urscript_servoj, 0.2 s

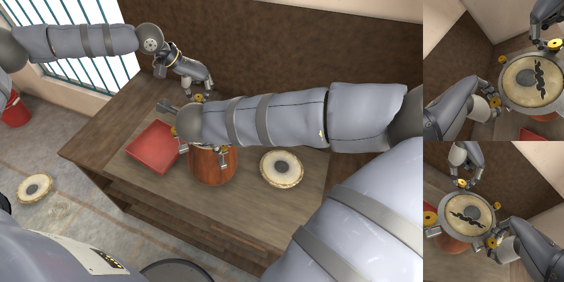R joints 117 23 -118 124 66 -76 115, 467 -66 294, -1 0 -100, 98 -18 -1, 19, tips 14 31 124, 24 66 125, 5 64 125, -10 40 59, -21 40 54. L joints 100 35 -105 86 104 -45 -8, 609 81 295, 0 1 -100, -57 83 1, 19, tips 15 -30 125, 24 -63 125, 6 -66 125, -10 -40 60, -21 -40 55. Torso joints 750. Base. Camera 143 -209 789, 53 29 -80, 43 -90 -4
servoj([2.0456, 0.4097, -2.0572, 2.1647, 1.1570, -1.3199, 2.0072]) # right
rq_move(205) # right
set_thumb([0.014, 0.031, 0.124]) # right
set_index([0.024, 0.066, 0.125]) # right
set_middle([0.005, 0.064, 0.125]) # right
set_ring([-0.010, 0.040, 0.059]) # right
set_little([-0.021, 0.040, 0.054]) # right
servoj([1.7390, 0.6037, -1.8257, 1.4993, 1.8069, -0.7897, -0.1441]) # left
rq_move(204) # left
set_thumb([0.015, -0.030, 0.125]) # left
set_index([0.024, -0.063, 0.125]) # left
set_middle([0.006, -0.066, 0.125]) # left
set_ring([-0.010, -0.040, 0.060]) # left
set_little([-0.021, -0.040, 0.055]) # left
set_torso([0.750])
set_base([0.000, 0.000, 0.0000])

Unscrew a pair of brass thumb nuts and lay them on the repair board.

servoj([2.0543, 0.5112, -2.0862, 2.2010, 1.0699, -1.1198, 1.7177]) # right
rq_move(244) # right
set_thumb([0.017, 0.046, 0.120]) # right
set_index([0.023, 0.057, 0.122]) # right
set_middle([0.006, 0.056, 0.122]) # right
set_ring([-0.010, 0.041, 0.058]) # right
set_little([-0.021, 0.041, 0.052]) # right
servoj([1.8503, 0.5866, -1.9777, 1.6178, 1.5165, -0.7129, 0.4637]) # left
rq_move(243) # left
set_thumb([0.016, -0.042, 0.121]) # left
set_index([0.023, -0.057, 0.123]) # left
set_middle([0.006, -0.058, 0.123]) # left
set_ring([-0.010, -0.041, 0.057]) # left
set_little([-0.021, -0.041, 0.053]) # left
set_torso([0.751])
set_base([0.000, 0.000, 0.0001])
